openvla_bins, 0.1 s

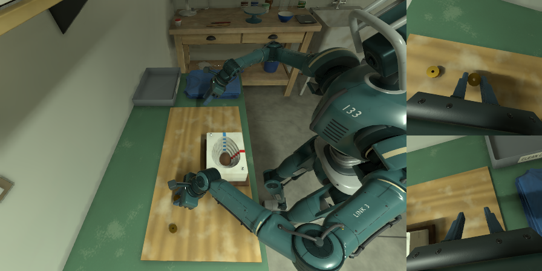R 13 -183 961, -53 54 65, 1 -76 65, 44. L -96 236 711, -54 50 68, 9 -77 64, 28. Base. Camera 749, -4 -65 -76

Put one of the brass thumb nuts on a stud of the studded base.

128 128 128 128 128 128 102 135 112 134 128 133 133 42 128 128 128
